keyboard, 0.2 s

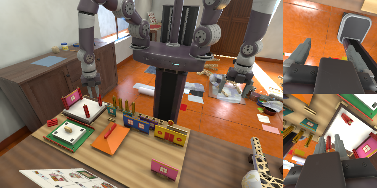R -263 468 655, 0 100 0, -96 0 -28, 26. L 460 401 586, 1 100 -1, -91 1 41, 94. Base. Camera 1384, 1 58 82, 100 -1 0

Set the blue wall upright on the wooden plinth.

R> d51 f8 s24 q11
